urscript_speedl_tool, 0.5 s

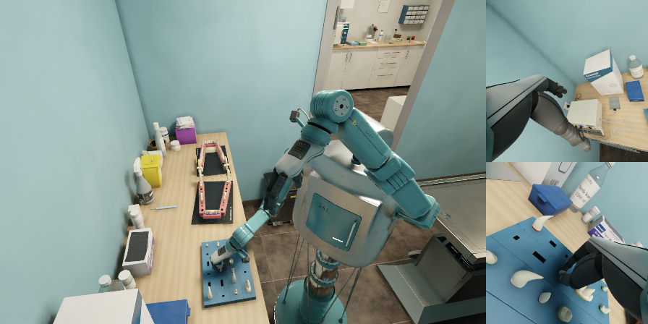R -107 1068 664, 0 100 1, -99 0 -17, 1, tips 15 35 125, 16 58 126, 7 44 69. L 94 415 446, -5 100 -5, 68 8 73, 96, tips 15 12 123, 21 -106 124, 4 -106 125. Base. Camera 1108, 0 58 81, 100 1 0

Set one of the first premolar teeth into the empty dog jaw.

speedl(in_tool([-0.099, -0.014, -0.126, 0.01, 0.01, 0.07]), a=5) # right
rq_move(255) # right
set_thumb([0.000, 0.000, 0.000]) # right
set_index([0.000, 0.000, 0.000]) # right
set_middle([0.000, 0.000, 0.000]) # right
speedl(in_tool([0.000, 0.000, 0.000, 0.00, 0.00, 0.00]), a=5) # left
rq_move(0) # left
set_thumb([0.000, 0.000, 0.000]) # left
set_index([0.000, 0.000, 0.000]) # left
set_middle([0.000, 0.000, 0.000]) # left
set_base([0.000, 0.000, 0.000])
